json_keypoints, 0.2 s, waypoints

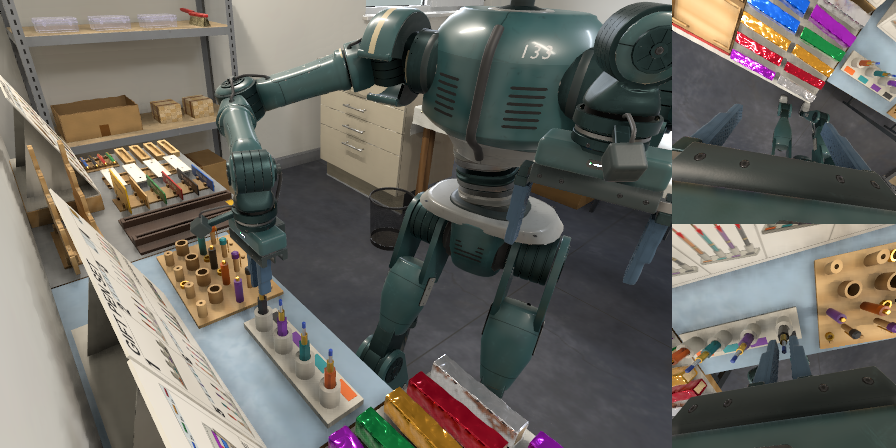R 440 -221 892, 0 0 -100, -26 -96 0, 16. L 371 200 1101, 0 0 -100, 0 -100 0, 110. Base. Camera 837 224 1355, -70 -51 -51, -60 80 2
{"right": {"points": [440.5, -221.0, 1011.7, 445.2, -203.7, 891.7, 435.7, -238.6, 891.7]}, "left": {"points": [371.3, 200.2, 1221.2, 371.5, 135.2, 1101.2, 371.2, 265.2, 1101.2]}, "base": [0.0, 0.0, 0.000]}

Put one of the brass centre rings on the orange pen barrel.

{"right": {"points": [432.5, -227.2, 1051.7, 437.9, -207.2, 931.7, 427.0, -247.0, 931.7]}, "left": {"points": [371.2, 200.3, 1221.2, 371.4, 135.3, 1101.2, 371.2, 265.3, 1101.2]}}
